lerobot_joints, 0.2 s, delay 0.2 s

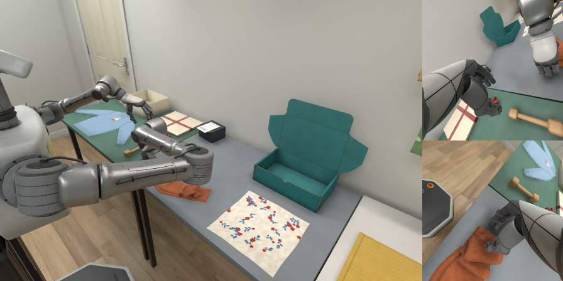R joints 76 25 -79 112 77 -69 2, 480 93 24, 5 -33 -94, -15 93 -33, 37, tips 14 23 134, 25 77 135, 6 76 135, -11 77 131. L joints 16 68 -1 134 74 -68 13, 543 324 173, 14 -11 -98, -78 60 -18, 56, tips 13 -14 134, 24 -86 135, 7 -87 135, -11 -87 132. Torso joints 648. Base. Camera 131 -784 724, 53 68 -51, 79 -61 1
{"right_j1.pos": 76.5, "right_j2.pos": 25.4, "right_j3.pos": -78.6, "right_j4.pos": 111.8, "right_j5.pos": 76.7, "right_j6.pos": -68.8, "right_j7.pos": 1.9, "right_grip.pos": 36, "right_thumb_x.pos": 14.1, "right_thumb_y.pos": 23.1, "right_thumb_z.pos": 133.9, "right_index_x.pos": 24.6, "right_index_y.pos": 76.6, "right_index_z.pos": 135.5, "right_middle_x.pos": 6.5, "right_middle_y.pos": 76.4, "right_middle_z.pos": 135.2, "right_ring_x.pos": -11.2, "right_ring_y.pos": 77.2, "right_ring_z.pos": 131.2, "left_j1.pos": 16.0, "left_j2.pos": 68.3, "left_j3.pos": -1.3, "left_j4.pos": 133.6, "left_j5.pos": 74.4, "left_j6.pos": -68.4, "left_j7.pos": 12.6, "left_grip.pos": 54, "left_thumb_x.pos": 12.7, "left_thumb_y.pos": -14.5, "left_thumb_z.pos": 133.7, "left_index_x.pos": 24.4, "left_index_y.pos": -86.4, "left_index_z.pos": 135.2, "left_middle_x.pos": 6.8, "left_middle_y.pos": -87.2, "left_middle_z.pos": 135.0, "left_ring_x.pos": -10.9, "left_ring_y.pos": -86.9, "left_ring_z.pos": 131.6, "t1.pos": 648.3, "forward.pos": 0.0, "left.pos": 0.0, "turn_left.pos": 0.0}

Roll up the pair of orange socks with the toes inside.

{"right_j1.pos": 79.5, "right_j2.pos": 23.0, "right_j3.pos": -80.5, "right_j4.pos": 109.7, "right_j5.pos": 78.5, "right_j6.pos": -73.5, "right_j7.pos": 3.2, "right_grip.pos": 24, "right_thumb_x.pos": 15.2, "right_thumb_y.pos": 27.8, "right_thumb_z.pos": 133.9, "right_index_x.pos": 24.6, "right_index_y.pos": 68.5, "right_index_z.pos": 135.5, "right_middle_x.pos": 6.5, "right_middle_y.pos": 68.2, "right_middle_z.pos": 135.3, "right_ring_x.pos": -11.2, "right_ring_y.pos": 69.0, "right_ring_z.pos": 131.2, "left_j1.pos": 16.0, "left_j2.pos": 68.3, "left_j3.pos": -1.3, "left_j4.pos": 133.6, "left_j5.pos": 74.4, "left_j6.pos": -68.4, "left_j7.pos": 12.6, "left_grip.pos": 54, "left_thumb_x.pos": 13.1, "left_thumb_y.pos": -14.5, "left_thumb_z.pos": 133.8, "left_index_x.pos": 24.6, "left_index_y.pos": -86.9, "left_index_z.pos": 135.0, "left_middle_x.pos": 6.3, "left_middle_y.pos": -87.7, "left_middle_z.pos": 134.7, "left_ring_x.pos": -11.3, "left_ring_y.pos": -87.8, "left_ring_z.pos": 132.1, "t1.pos": 648.3, "forward.pos": -0.1, "left.pos": -0.1, "turn_left.pos": 0.0}
